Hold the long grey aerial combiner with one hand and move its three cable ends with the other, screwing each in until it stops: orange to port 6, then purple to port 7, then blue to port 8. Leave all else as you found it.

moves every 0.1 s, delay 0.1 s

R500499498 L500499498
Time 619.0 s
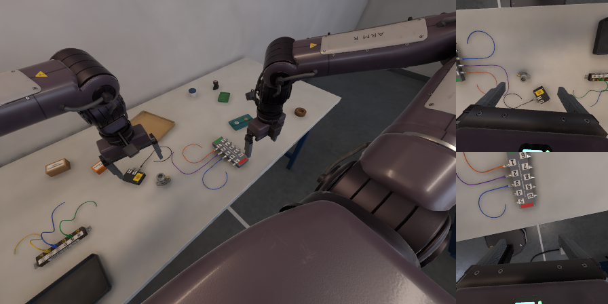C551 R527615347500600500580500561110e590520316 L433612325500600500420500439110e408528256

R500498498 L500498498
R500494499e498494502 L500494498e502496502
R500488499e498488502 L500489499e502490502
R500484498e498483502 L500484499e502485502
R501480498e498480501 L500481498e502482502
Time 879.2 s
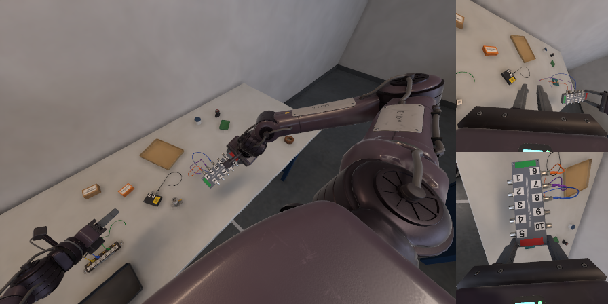C551 R508650364478587545433453558059e591554325 L402649302517549586571434524019e382572180

R542516499501532504500
R540517499501532503500
R538518499500532502500
R535520500500532502500
R532522502500531501500
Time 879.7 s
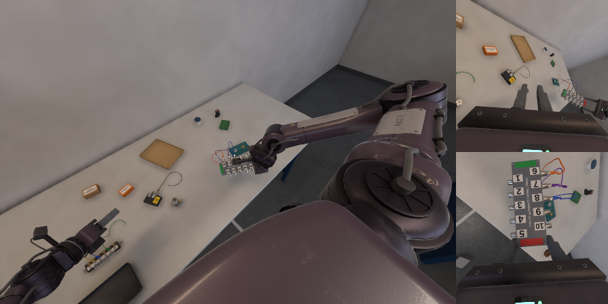C551 R531660364505585552481449584059e592556324 L402649302517549586572434524019e382572181

R524523502499528500500
R513522502498524500500
R499520502498519500500
R487519501499514500500e461512520
R475516500500508500500
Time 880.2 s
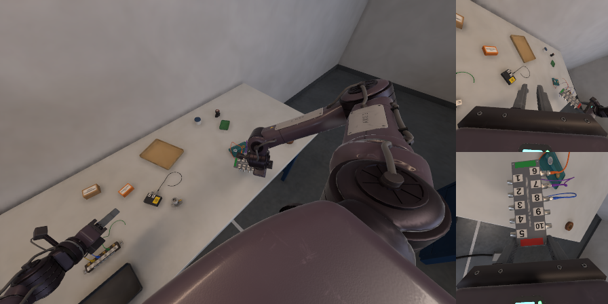C551 R541673366530586542523451584059e577562334 L402649302517549585572434524019e382572180

R465512500500503500500
R462510499500501501500
R464510499
R470511499
R475511499500500502500
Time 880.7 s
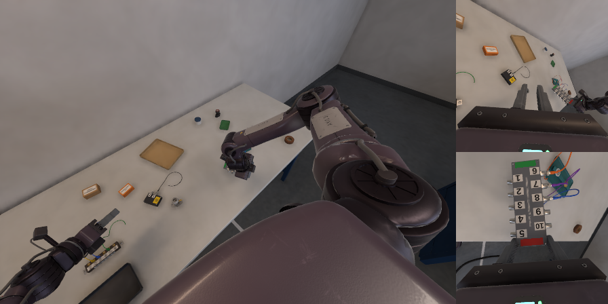C551 R524681366534586538530452582059e556570340 L402649302517549585572434524019e383572180

R484512498500501504500
R491513498499503506500
R497514496498505508500
R500514496497506510500e511501498
R502510497498504508500e510499499
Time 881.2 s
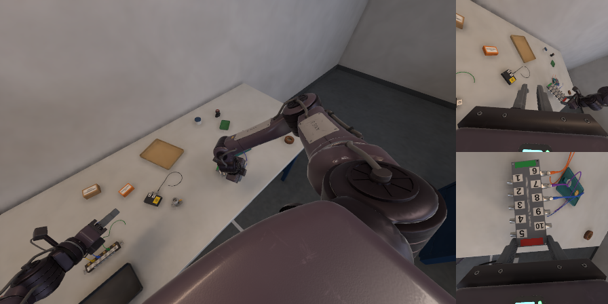C551 R516689366529589535537456582059e551575340 L402649302517549586572434524019e383572180

R502504498e503500500
Re498501500
hold
R500500499500500500500
hold
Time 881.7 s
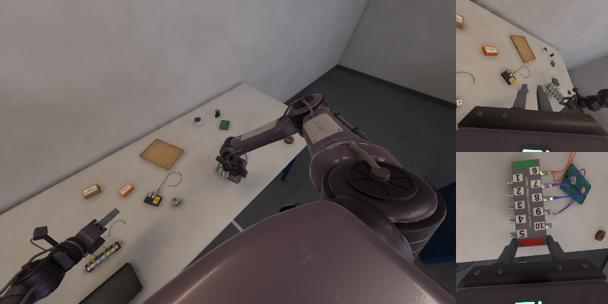C551 R516692365523592532543461581059e554575340 L402649302517549586572434524019e383572181

R501499499
R502501498499501501500
R503508496497505507500
R503516493496508512500
R504519493495508514500
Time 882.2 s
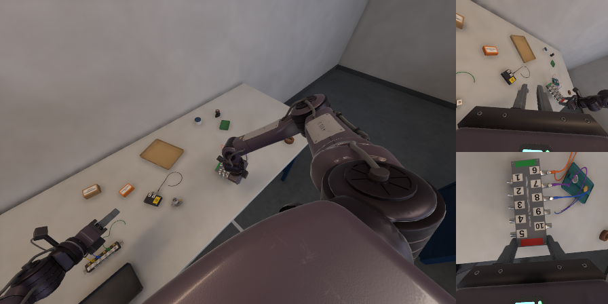C551 R516694365519594530548465580059e557575339 L402649302517549586572434524019e383572180

R502519493495508514500
R501518493496507513500
R499517493497507511500
R499515494497506510500e503506497
R499513494498505509500e501505498
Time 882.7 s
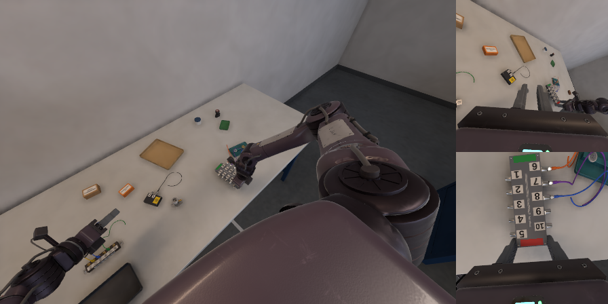C551 R516704361497598521566486574060e566578335 L402649302517549586572434524019e382572180

R499511495498504507500
R499509496499503505500
R499507497499502504500
R500505497499502503500
R500504497499502502500
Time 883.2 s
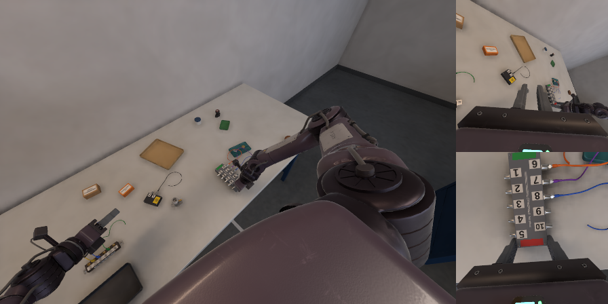C551 R515710359484597520572498570060e568580334 L402649302517549586572434524019e382572181

hold
hold
R501501499500501499520
hold
hold
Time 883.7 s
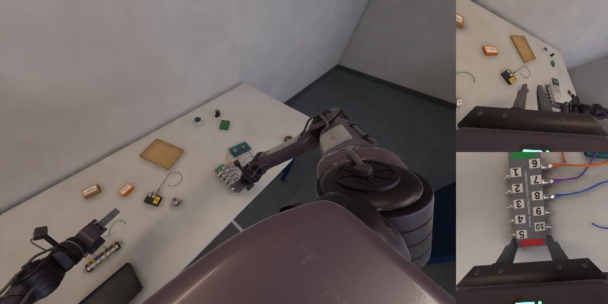C551 R515712359482596520573500568059e568581333 L402649302517549586572434524019e383572181

hold
hold
hold
hold
R500496498
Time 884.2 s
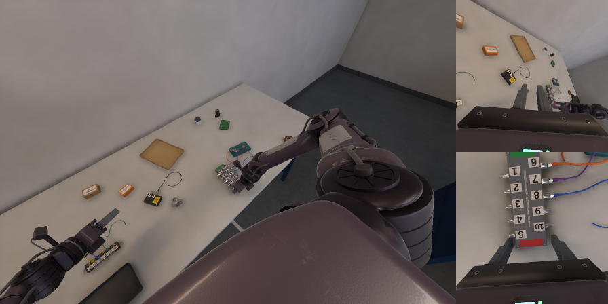C551 R515712359483597520573499568079e568581333 L402649302517549586572434524019e382572180

R501492498
R503487497
R505481496
R509476497
R514473499
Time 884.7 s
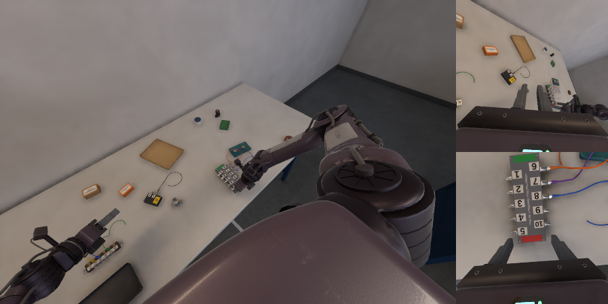C551 R516707358483597520573499568079e572578333 L402649302517549586572434524019e383572180

R523470501
R530468505
R535468507
R534469508
R528475506
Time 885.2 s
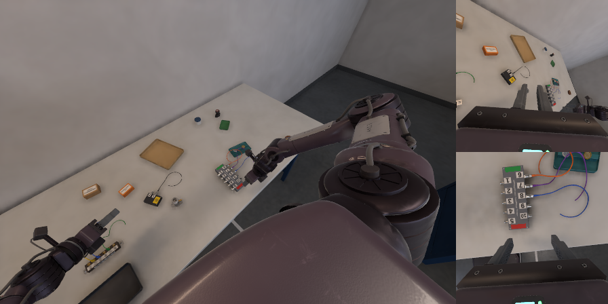C551 R529690360483597520573499568079e587565327 L402649302517549586572434524019e382572180

R519483503
R510491501
hold
hold
hold
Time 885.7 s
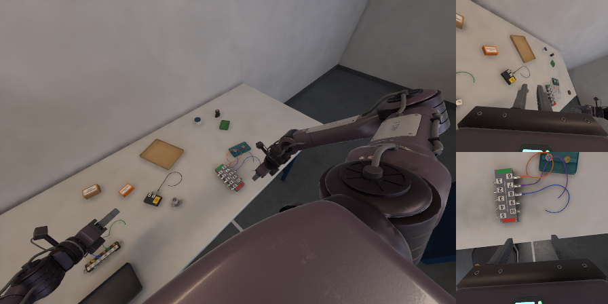C551 R538682362483597519573499568079e595560322 L402649303517549586572434524019e382572181

hold
hold
hold
hold
hold
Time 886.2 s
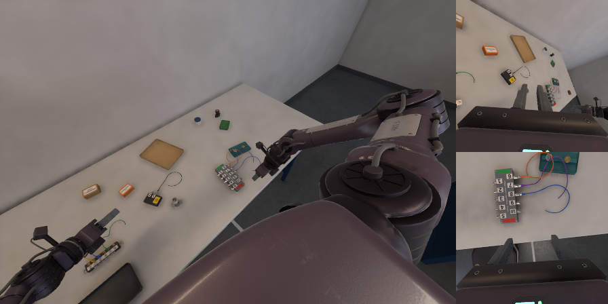C551 R538682362483597520573499568079e595560322 L402649302517549586572434524019e382572181

hold
hold
hold
hold
hold
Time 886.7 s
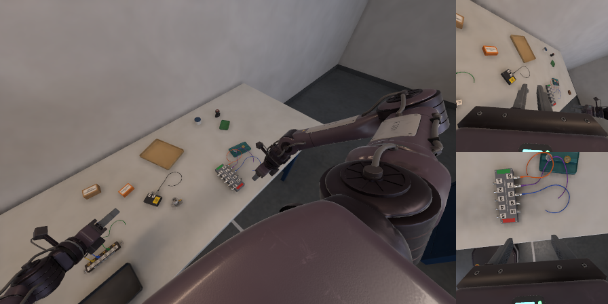C551 R538682362483597519573499568079e595560322 L402649302517549586572434524019e382572181

hold
hold
hold
hold
hold
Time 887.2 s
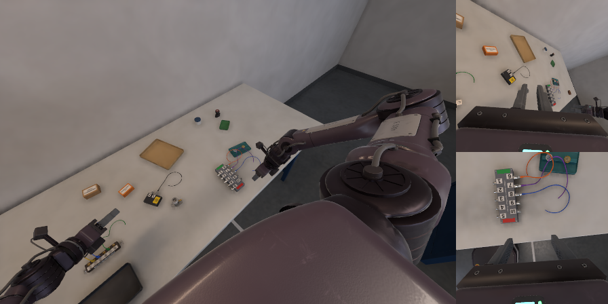C551 R538682362483597520573499568079e595560322 L402649302517549586572434524019e382572181

done
